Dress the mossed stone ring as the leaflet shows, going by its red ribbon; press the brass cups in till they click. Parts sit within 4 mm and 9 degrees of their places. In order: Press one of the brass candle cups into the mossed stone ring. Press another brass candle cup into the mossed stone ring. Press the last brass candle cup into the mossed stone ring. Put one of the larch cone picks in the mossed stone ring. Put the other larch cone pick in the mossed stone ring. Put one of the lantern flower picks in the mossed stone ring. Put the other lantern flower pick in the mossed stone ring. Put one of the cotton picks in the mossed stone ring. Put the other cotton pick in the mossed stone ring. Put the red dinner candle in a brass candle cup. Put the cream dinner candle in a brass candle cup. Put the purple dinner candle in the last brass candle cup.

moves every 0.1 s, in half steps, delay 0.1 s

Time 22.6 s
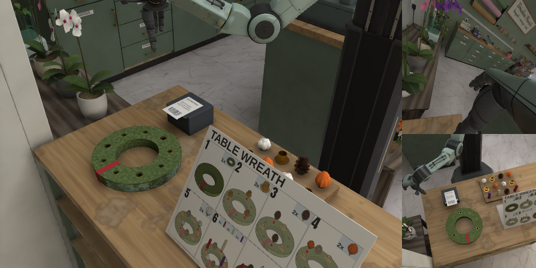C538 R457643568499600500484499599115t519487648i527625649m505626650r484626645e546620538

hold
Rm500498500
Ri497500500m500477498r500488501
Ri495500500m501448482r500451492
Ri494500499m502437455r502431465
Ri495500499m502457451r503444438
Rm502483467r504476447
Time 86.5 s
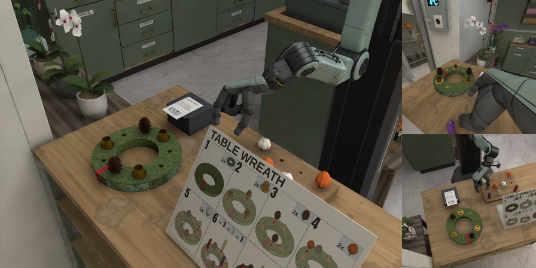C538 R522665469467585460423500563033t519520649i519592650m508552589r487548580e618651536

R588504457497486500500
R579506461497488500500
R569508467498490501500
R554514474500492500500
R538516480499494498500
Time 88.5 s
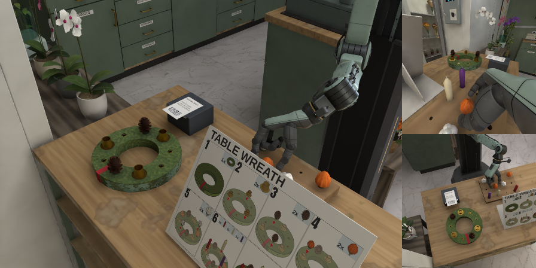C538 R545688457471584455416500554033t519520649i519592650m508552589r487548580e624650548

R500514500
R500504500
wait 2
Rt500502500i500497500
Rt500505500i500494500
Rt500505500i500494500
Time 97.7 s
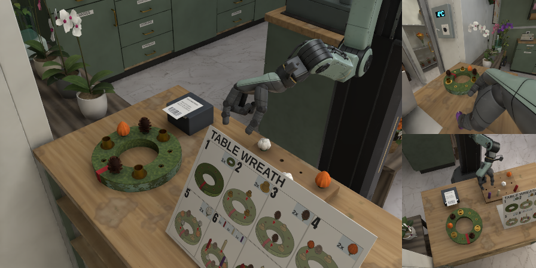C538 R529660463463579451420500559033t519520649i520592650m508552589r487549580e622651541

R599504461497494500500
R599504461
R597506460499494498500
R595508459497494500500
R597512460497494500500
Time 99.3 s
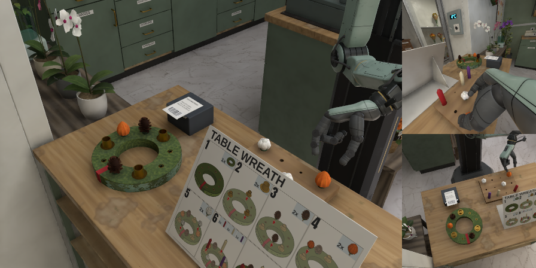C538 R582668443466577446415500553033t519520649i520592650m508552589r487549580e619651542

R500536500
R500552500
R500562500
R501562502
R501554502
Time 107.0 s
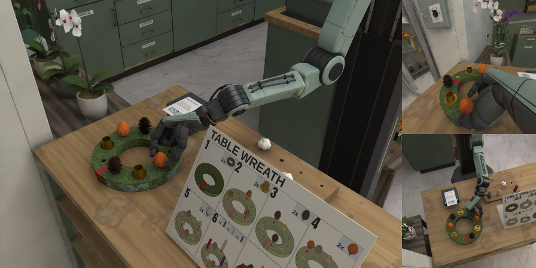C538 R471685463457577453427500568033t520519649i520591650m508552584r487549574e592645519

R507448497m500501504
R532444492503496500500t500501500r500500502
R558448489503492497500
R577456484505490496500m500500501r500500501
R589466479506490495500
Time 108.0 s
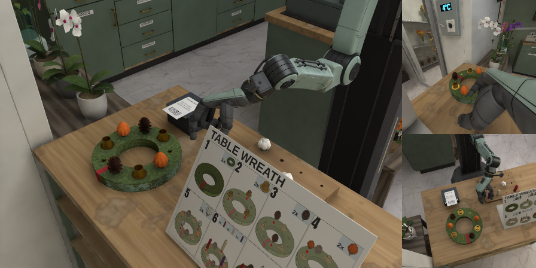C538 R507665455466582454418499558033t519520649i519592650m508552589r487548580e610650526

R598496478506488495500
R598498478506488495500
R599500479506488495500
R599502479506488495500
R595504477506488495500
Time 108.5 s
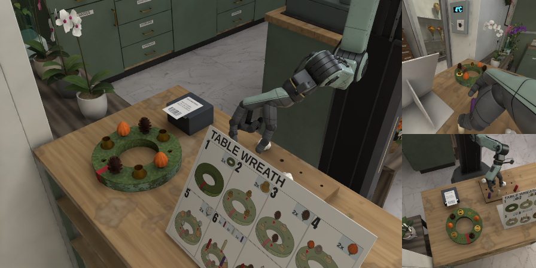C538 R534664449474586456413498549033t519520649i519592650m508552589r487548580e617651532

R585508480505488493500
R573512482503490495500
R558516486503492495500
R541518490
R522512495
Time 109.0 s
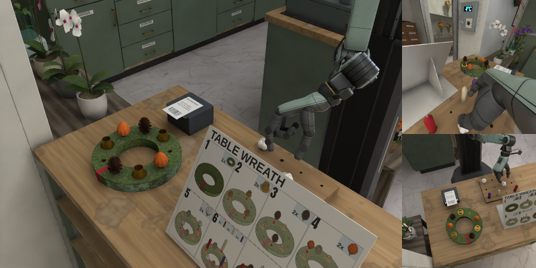C538 R555667444480588458409500542033t519520649i519592650m508552589r487548580e619651536

R507504499502498499500
hold
hold
R499520498
R499540498
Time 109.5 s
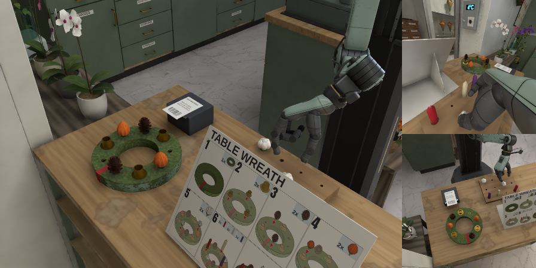C538 R557668444481589458409500541033t519520649i519592650m508552589r487548580e619651536

R500556500
R501562502
R501560502
R501552502
R500542500
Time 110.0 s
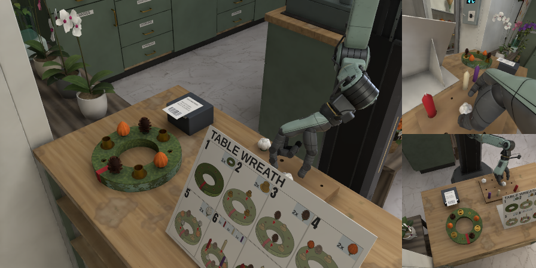C538 R557684444481589458409500541033t519520649i519592650m508552589r487548580e621651540

R500530500
R500516503
R500504503
hold
hold
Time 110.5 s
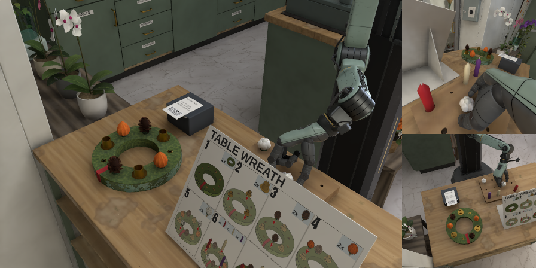C538 R557689444481589458409500541032t519520649i519592650m508552590r487548580e621651541

Rt500503499i500499500
Rt500506499i500496500
Rt500505500
Rt500504500i500496500
Rt500503500i500496500
Rt500504500
Ri501496500
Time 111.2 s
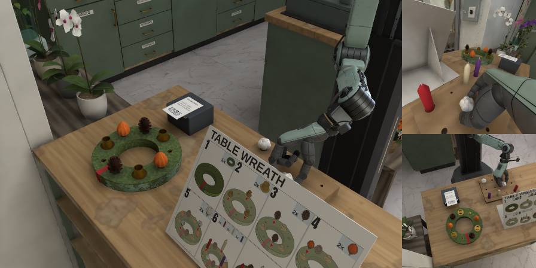C538 R557689444481589458409500541023t520527649i520586650m508552589r487548580e621651541

Rt500504500
Rt499500500i500501500
Rt500504499i500497499m500500499r500500499
Rt500507498i500492498m500500496r500500496
Rt501509498i501491499
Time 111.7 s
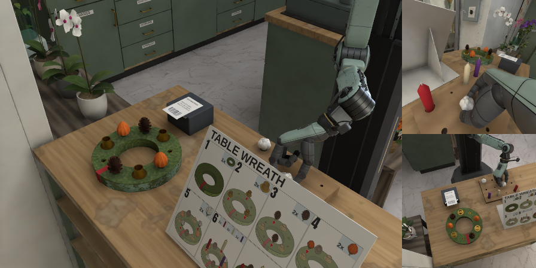C538 R557689444481589458409500541019t520530648i520584649m508552588r487548578e621651541

R500498500m500500496r500500496
R500486500i501492499m500500496r500500497
R500470500t501509498i501491498m500500496r500500497
R497452500m500500496r500501497
R493440501
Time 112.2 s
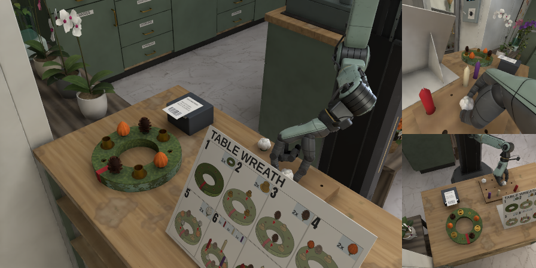C538 R556683444481589458409500541018t520531648i520584650m508552581r487549572e621651540

R478430502m500500496r500501497
R463424505
R444426510500502500500m500501497r500501497
R429432514
R419442514500502500500
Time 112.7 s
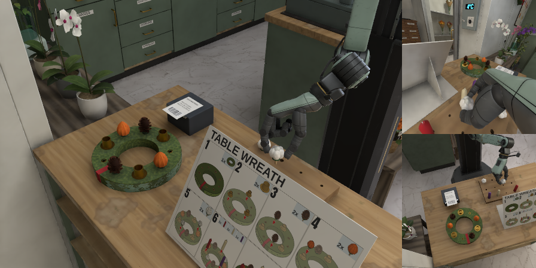C538 R544663446481589458409500541019t520531648i520584650m508553576r487550568e617651532

R415452515m500501499r500501499
R409460517501504502500
R406466517
R406474517500504503500
R404478518
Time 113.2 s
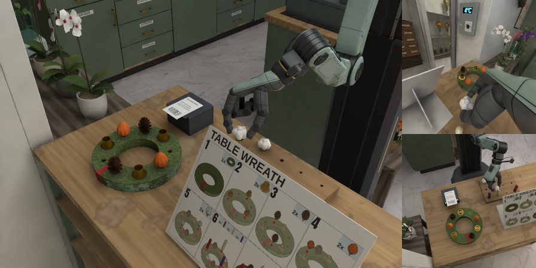C538 R519653451481589459410500543019t520531648i520584650m508554575r486551567e606649521

R403484520
R401488518500504500500
R401492518
R401496518500504503500
R401500518500504503500
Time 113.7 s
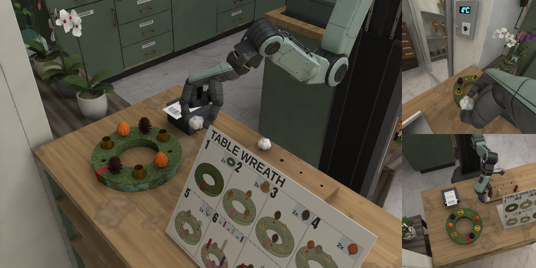C538 R491649457480589459411501545019t520531648i520584650m508554575r486551567e590644515

R403504517
R403508517500504503500
R403512517
R403516517
R403522517500504500500
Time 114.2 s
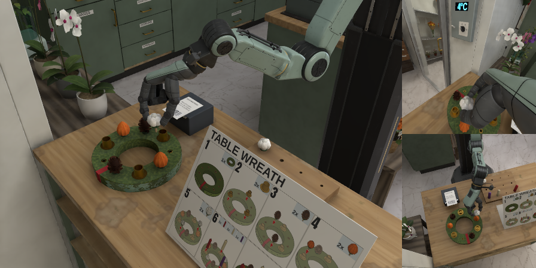C538 R463652462479589459412500547019t520531648i520584650m508554575r486551567e574637512

R406528517
R409534517500504503500
R415542515
R420548513500504503500
R432554511
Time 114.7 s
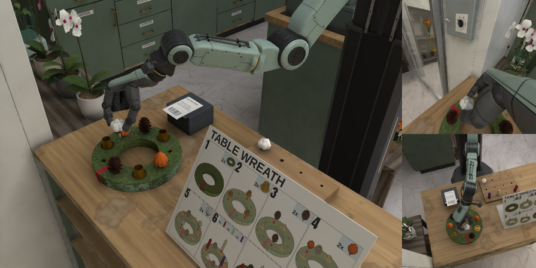C538 R438662467478589460413501549019t520531648i520584650m508554575r486551567e558626511

R442558508
R457562507
R474562503
R487556500
R496544498
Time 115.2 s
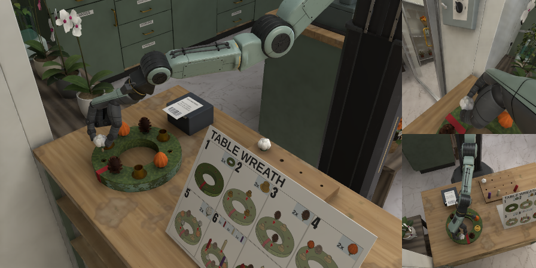C538 R427677469477589460413500550019t520531648i520584650m508554575r486551567e548617511

R500528497
R503514497500502500500
hold
hold
hold
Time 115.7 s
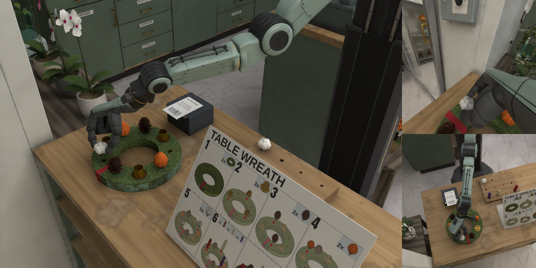C538 R427681469477589460414500550019t520531648i520584650m508554575r486551567e547616510

R502504499
R502508499
R502510499
R502510499
R500512500
R500514500
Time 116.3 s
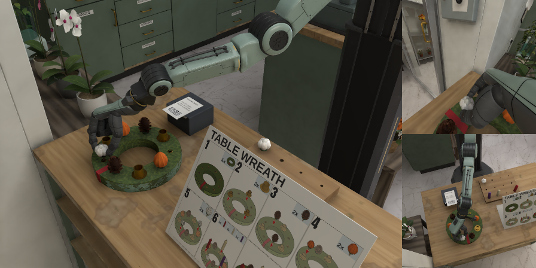C538 R427684469477589460414500550019t520531648i520584650m508554575r486551567e547615510

R500516500
R500514500
R500512500
R501512502
hold
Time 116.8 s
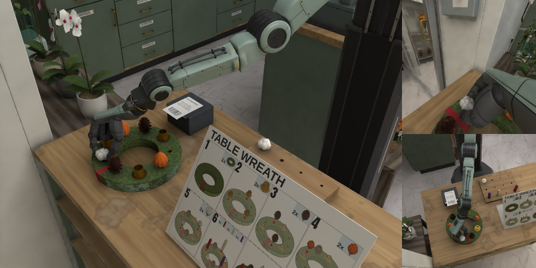C538 R427688469477589460414500550019t520531648i520584650m508554575r486551567e545613509

hold
hold
Rt500507499i501493499
R500498500t500502500i500498500
Rt500499500i500501500
hold
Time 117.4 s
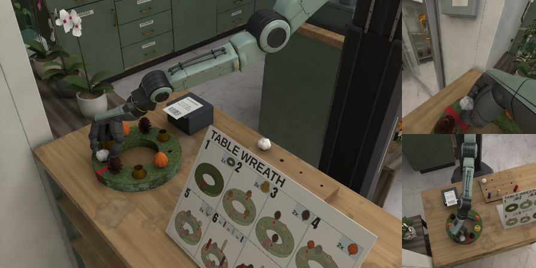C538 R427688469477589460414500550021t520529649i520585650m508554575r486551567e545613509

Rt500499500i500501500
R500498500
R500496500t500497500i500503500
R502492499t500493500i500506500m500499504r500499504
R502484499m500498508r500497507
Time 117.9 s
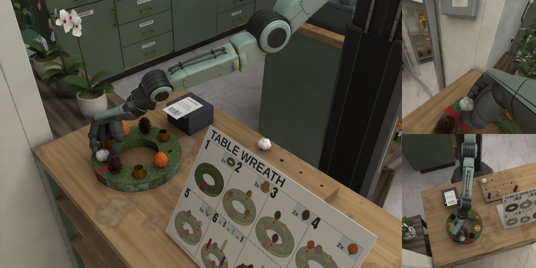C538 R427687469477589460414500550027t520526648i520589650m508554577r487551568e546614509

R503476500t500495500m500498509r500497508
R514470501498502501500m500500507r500499507
R525466503498504501500m500500506r500500505
R539468504500506503500
R552472504500508503500
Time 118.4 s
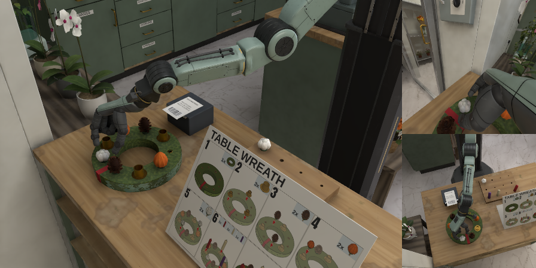C538 R432678470474588460415499553032t520521648i520592650m508552589r487548579e555623511

R563476505498508501500r500500501
R570478507497510503500
R579480508497512503500
R587482509497514503500
R597482509497514503500
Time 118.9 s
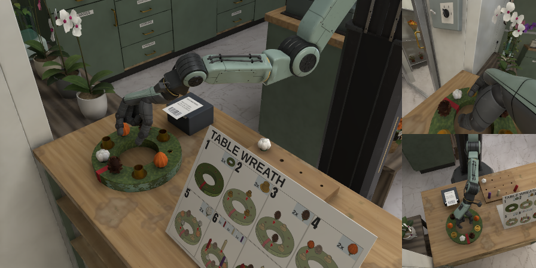C538 R453672472467586462422498562032t520521648i520592650m508552589r487548580e574638515

R603484509497514503500
R606486510497516503500
R606490510497516503500
R604490511495516504500
R604492511495516504500
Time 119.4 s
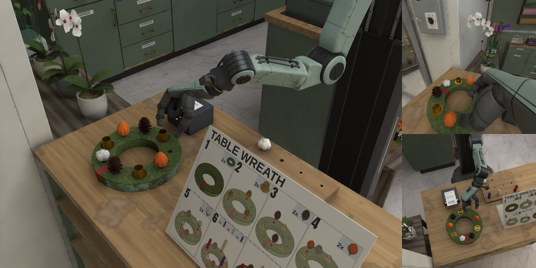C538 R482668475458583464432498573032t520521648i520592650m508552589r487548580e597647522

R606494510497516503500
R606494510497516503500
R606494510497516503500
R606496510497516503500
R606498510497516503500
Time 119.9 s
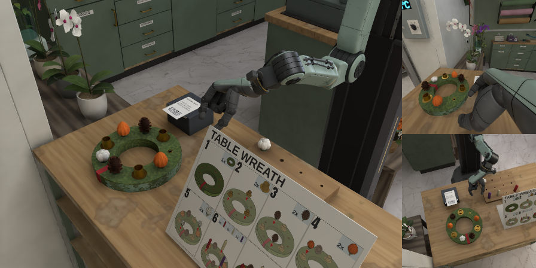C538 R511665478449580468444498583032t520521648i520592650m508552589r487548580e615651532

R606500510496516501500
R603504509496516501500
R598506510497514503500
R589506508497514503500
R575510506498512501500
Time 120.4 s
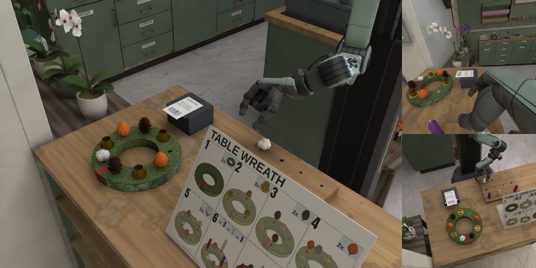C538 R539665481442577473457499591032t520521648i520592650m508552589r487548580e623651543

R558516505498508501500
R538516503499506498500
R517510502
hold
R499502498500500500500
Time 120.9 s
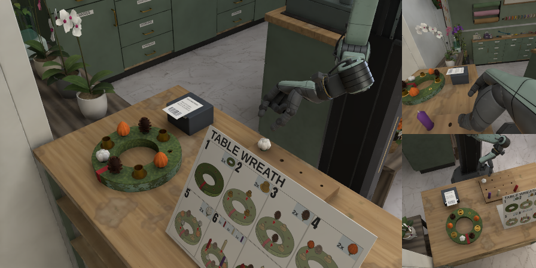C538 R547668482441577476462500592032t520521648i520592650m508552589r487548580e623651547

hold
hold
R502520499
R502540499
R500554500
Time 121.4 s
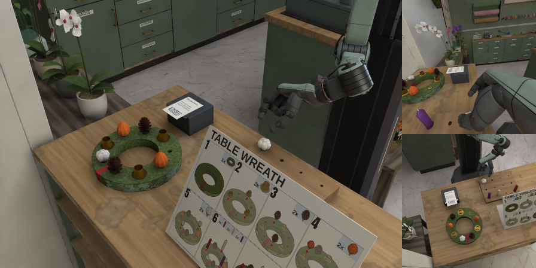C538 R547673481440577476462500593032t520521648i520592650m508552589r487548580e623651547

R500562500
R501560502
R501552502
R500542500
R500530500
